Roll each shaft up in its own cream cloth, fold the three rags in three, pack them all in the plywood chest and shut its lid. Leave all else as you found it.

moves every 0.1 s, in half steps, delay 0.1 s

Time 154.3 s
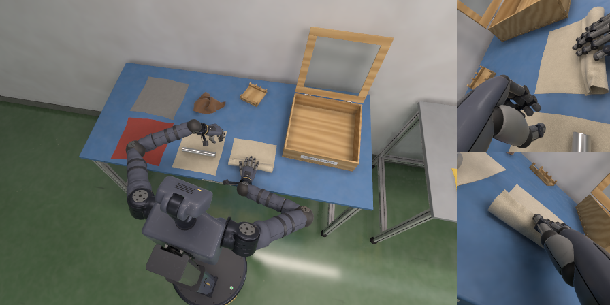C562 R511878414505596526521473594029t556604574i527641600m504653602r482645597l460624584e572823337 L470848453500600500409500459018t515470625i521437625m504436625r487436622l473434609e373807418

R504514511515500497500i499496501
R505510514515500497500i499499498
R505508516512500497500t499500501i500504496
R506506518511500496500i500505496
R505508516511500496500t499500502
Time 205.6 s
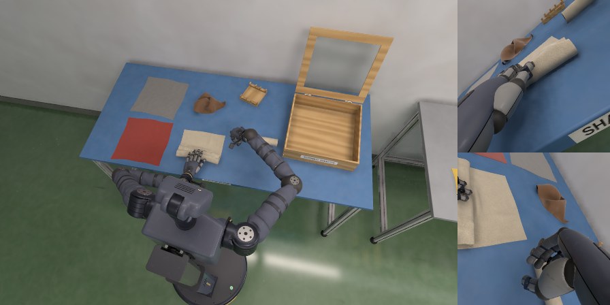C562 R497848451500600500444500583018t515530625i521563625m504564625r488563622l472566609e559800367 L440879424506595531479532407030t556396574i527356595m504347602r482355597l460375582e351829394

L501508508476502504500l501504505
L501512511l501505506
L502516514l501505507
L502516514493500499500i500505506r500503503l501506508
L502516514498500499500r501502502
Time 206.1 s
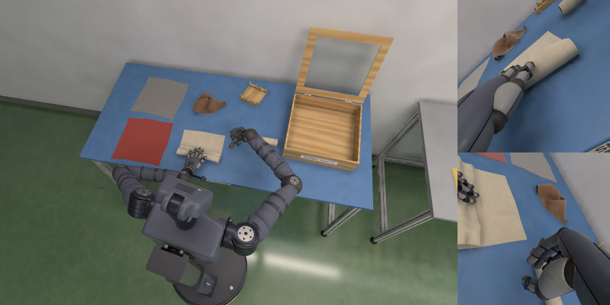C562 R497848451500600500444500583018t515530625i521563625m504564625r488563622l472566609e559800367 L440878428504597523478523405029t556396574i527357598m504347602r482356599l460375582e352827396

L502516514505500496500l501507508
L501518511509500495500t499500500r501498498l500504505
L501518511511500496500i500502502l500506506
L502516514511498496500t499500501i500501500r500498498
L502512517511498496500i500500499l500504504
